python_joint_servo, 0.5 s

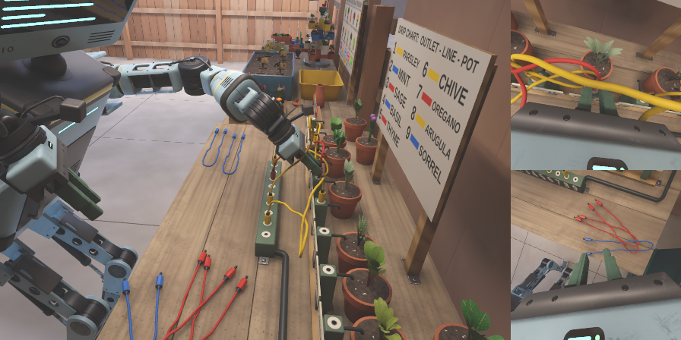R joints 126 84 -57 128 108 -93 14, 402 -344 1066, 39 25 -89, 55 -83 1, 27. L joints 129 7 -103 58 63 -58 64, 774 44 938, 72 -1 -70, -1 -100 0, 13. Torso joints 339. Base. Camera 691 -724 1370, -9 86 -50, 99 11 2
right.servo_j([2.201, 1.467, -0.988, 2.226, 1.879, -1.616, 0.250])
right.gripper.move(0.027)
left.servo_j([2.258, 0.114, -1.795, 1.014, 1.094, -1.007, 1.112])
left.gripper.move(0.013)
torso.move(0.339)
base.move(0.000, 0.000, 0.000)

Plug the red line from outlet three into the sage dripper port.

right.servo_j([2.199, 1.461, -0.990, 2.218, 1.875, -1.616, 0.248])
left.servo_j([2.217, 0.100, -1.801, 0.979, 1.073, -0.978, 1.111])
left.gripper.move(0.000)
